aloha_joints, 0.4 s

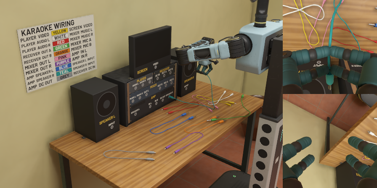R joints 72 121 -99 120 98 -49 -127, 290 -486 190, 27 15 -95, -50 87 0, 58, tips 19 -37 119, 19 37 119, -19 37 119, -19 -36 119. L joints 73 20 -88 108 71 -92 -4, 377 4 205, 4 2 -100, 2 100 2, 0, tips 19 5 107, 19 -6 107, -19 -8 107, -19 8 107. Torso joints 815. Base. Camera -682 1811 1015, 60 -68 -41, -75 -66 -1
[1.277, 0.354, -1.533, 1.890, 1.245, -1.607, -0.065, 0.00, 0.019, 0.005, 0.107, 0.019, -0.006, 0.107, -0.019, -0.008, 0.107, -0.019, 0.008, 0.107, 1.250, 2.113, -1.723, 2.094, 1.704, -0.856, -2.225, 0.52, 0.019, -0.037, 0.119, 0.019, 0.037, 0.119, -0.019, 0.037, 0.119, -0.019, -0.036, 0.119, 0.815, 0.000, 0.000, 0.000]

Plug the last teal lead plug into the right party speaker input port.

[1.090, 0.107, -1.647, 1.385, 1.059, -1.358, -0.240, 0.00, 0.019, -0.002, 0.102, 0.019, 0.006, 0.097, -0.019, 0.005, 0.097, -0.019, -0.005, 0.097, 1.250, 2.113, -1.725, 2.094, 1.705, -0.855, -2.227, 0.51, 0.019, -0.037, 0.119, 0.019, 0.037, 0.119, -0.019, 0.037, 0.119, -0.019, -0.036, 0.119, 0.815, 0.000, 0.000, 0.000]
